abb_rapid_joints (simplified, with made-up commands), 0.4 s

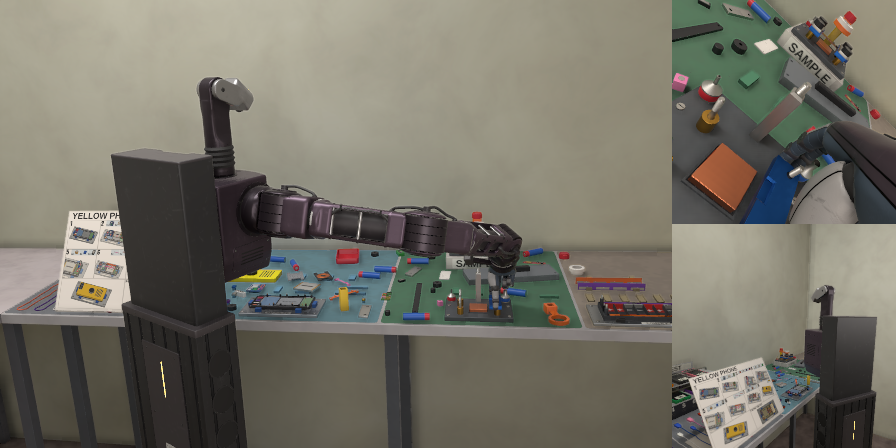R joints 75 75 -92 71 120 -45 -48, 498 -444 41, -1 1 -100, 87 48 0, 68, tips 13 0 105, 20 80 106, 5 80 105, -8 35 47, -19 35 42. Torso joints 612. Base. Camera -914 -1178 669, 73 64 -26, 65 -76 -5
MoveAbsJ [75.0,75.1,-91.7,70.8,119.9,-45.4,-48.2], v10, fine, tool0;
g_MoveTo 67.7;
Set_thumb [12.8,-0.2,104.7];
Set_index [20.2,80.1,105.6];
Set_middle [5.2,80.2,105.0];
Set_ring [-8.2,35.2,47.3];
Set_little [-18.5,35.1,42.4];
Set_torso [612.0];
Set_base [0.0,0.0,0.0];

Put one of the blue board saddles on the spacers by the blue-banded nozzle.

g_MoveTo 78.5;
Set_thumb [12.5,-6.1,104.5];
Set_index [20.3,84.7,105.7];
Set_middle [5.2,86.4,105.0];
Set_ring [-8.2,35.3,47.3];
Set_little [-18.3,35.2,42.3];
